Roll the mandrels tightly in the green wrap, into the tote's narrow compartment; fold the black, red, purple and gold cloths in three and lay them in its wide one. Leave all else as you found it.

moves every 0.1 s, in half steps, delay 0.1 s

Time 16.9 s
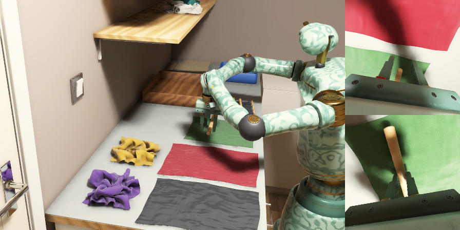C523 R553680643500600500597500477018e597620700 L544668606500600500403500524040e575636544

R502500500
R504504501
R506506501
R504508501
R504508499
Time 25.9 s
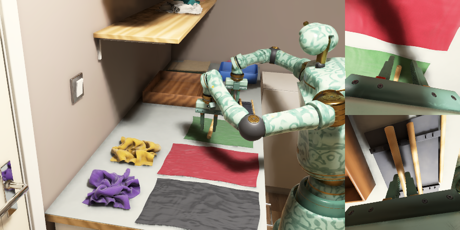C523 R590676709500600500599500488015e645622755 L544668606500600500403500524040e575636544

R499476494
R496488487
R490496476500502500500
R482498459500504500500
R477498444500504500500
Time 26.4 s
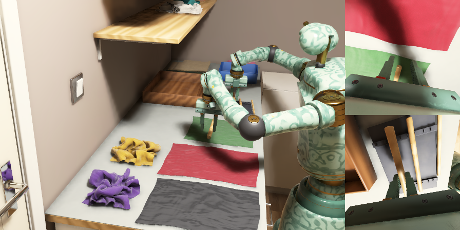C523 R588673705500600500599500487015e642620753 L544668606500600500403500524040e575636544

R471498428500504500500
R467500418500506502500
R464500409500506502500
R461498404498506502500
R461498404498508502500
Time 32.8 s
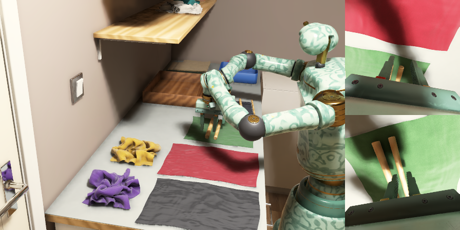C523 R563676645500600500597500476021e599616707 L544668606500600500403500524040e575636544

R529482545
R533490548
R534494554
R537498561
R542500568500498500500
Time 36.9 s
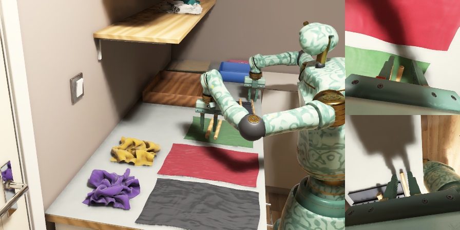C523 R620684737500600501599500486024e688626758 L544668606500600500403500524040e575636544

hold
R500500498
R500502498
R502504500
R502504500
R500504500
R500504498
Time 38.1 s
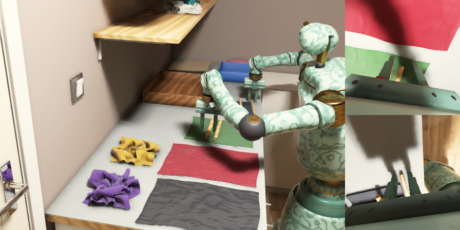C523 R620686737500600500599500486024e689626758 L544668606500600500403500524040e575636544

R500504500
R500498500
hold
hold
R502500498
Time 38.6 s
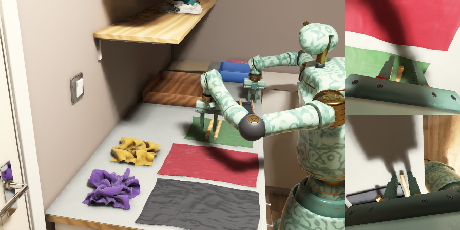C523 R620686737500600500599500486024e688626758 L544668606500600500403500524040e575636544

hold
hold
R502498500500498500496
hold
R500496500500500500500
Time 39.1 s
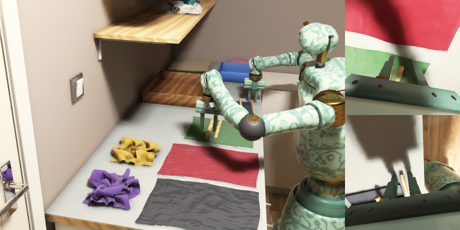C523 R620686737500600500599500487024e688626758 L544668606500600500403500524040e575636544

R500498500
hold
hold
hold
hold
R502498500500500500496
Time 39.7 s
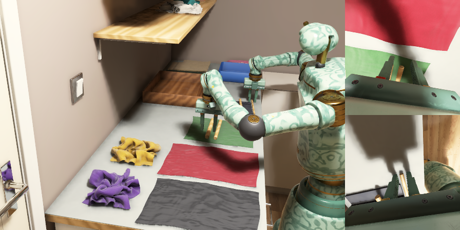C523 R620686737500600500599500486020e688626758 L544668606500600500403500524040e575636544

hold
R500498500500500500496
hold
R500500500500500500497
hold
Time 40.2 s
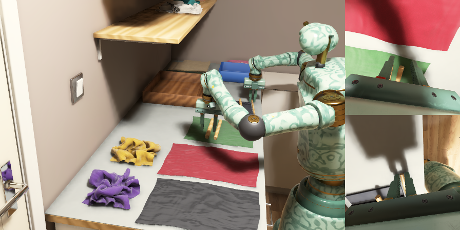C523 R620686737501600500599500486012e688626758 L544668606500600500403500524040e575636544

R502500498500500500497
hold
hold
hold
R502486500
R502472498
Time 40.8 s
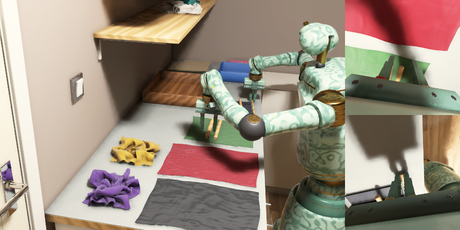C523 R620685737501600500599499486009e688626758 L544668606500600500403500524040e575636544

R500462498
R501460496
R501464496
R501472496
R495482491
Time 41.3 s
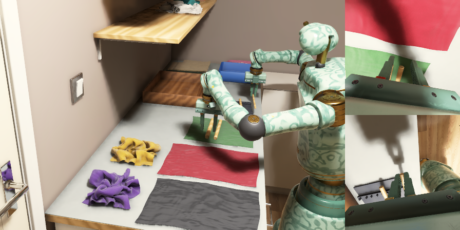C523 R620676737500600501599500486009e688625758 L544668606500600500403500524040e575636544

R488490484500502500500
R478492474
R469492465500502500500
R461494455
R452496446498504502500
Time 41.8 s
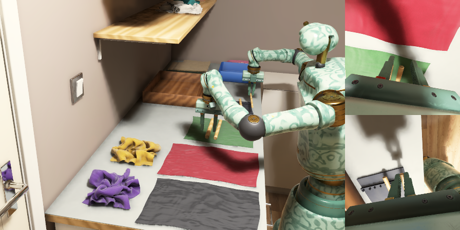C523 R615674731501600501599499485009e681625759 L544668606500600500403500524040e575636544

R443494438
R440494433500504500500
R435494427500504500500e397484485
R431496424500504502500e396482477
R429496424500504502500
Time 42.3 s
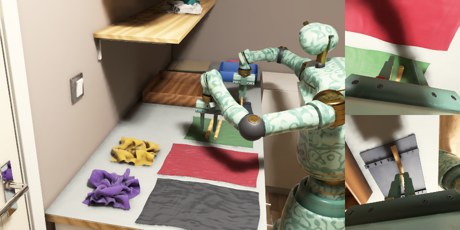C523 R599673713501600501598499481009e657622758 L544668606500600500403500524040e575636544

R429496424498504502500
R429494424498504502500
R433496426500504502500
R434498430500504502500
R436498435
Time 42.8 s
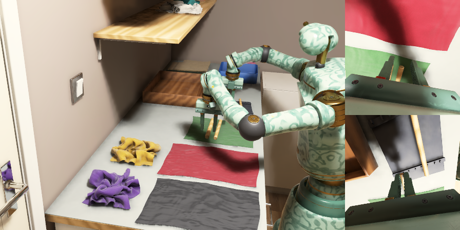C523 R580672694501600501597499478009e631619747 L544668606500600500403500524040e575636544

R443498440
R448498447
R451502453500502502500
R453506456
R452510458
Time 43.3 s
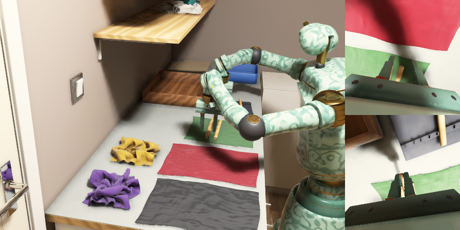C523 R566672680501600501597499476009e614618733 L544668606500600500403500524040e575636544

R454514460
R457516463
R461516467
R468514474
R477512482
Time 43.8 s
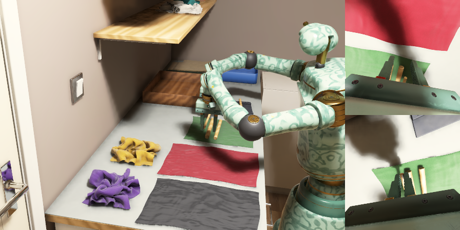C523 R554676669501600501597499476009e605621720 L544668606500600500403500524040e575636544

hold
R498500498
hold
hold
R500506500
R498514500
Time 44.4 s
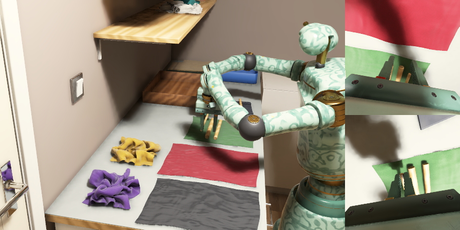C523 R551678667500600500597500476009e603622717 L544668606500600500403500524040e575636544

R496522499498500500500
R496524499
R498520498
R498514498500498502500
R500506500
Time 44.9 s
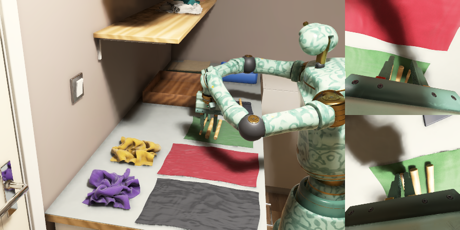C523 R550683667500600499597500476009e602626716 L544668606500600500403500524040e575636544

R502502500500500500500
hold
hold
hold
R500500500
R500502500
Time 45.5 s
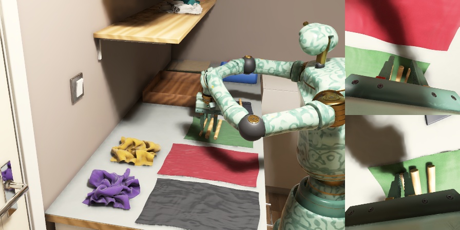C523 R550684667500600500597500477009e602626716 L544668606500600500403500524040e575636544

hold
R502502500
R502504500
R502504500
R500502500
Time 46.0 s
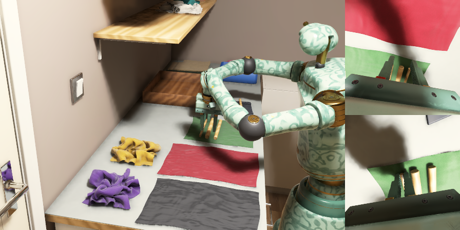C523 R550685667500600500597500477009e602627716 L544668606500600500403500524040e575636544

R500502500
R502502498
R502504498
R500498500
hold
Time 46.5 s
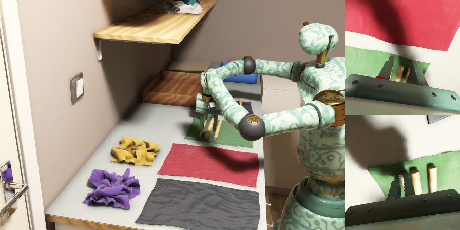C523 R550686667500600500597500477009e602627716 L544668606500600500403500524040e575636544

hold
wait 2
R502500500
R502500500500500500505
hold
R502498498
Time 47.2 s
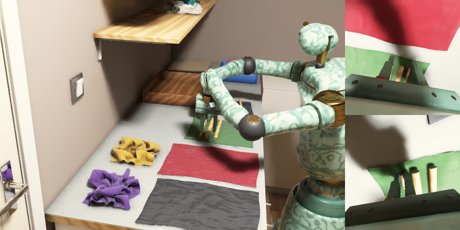C523 R550686667500600500597500477014e602627716 L544668606500600500403500524040e575636544

R502498498
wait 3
R502498500
R502496500
R502492500
R502486500
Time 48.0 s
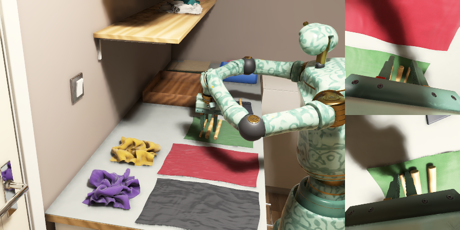C523 R550685667500600499597500477014e602627716 L544668606500600500403500524040e575636544

R502478500
R500472500
R500472500
R502478500
R502488500
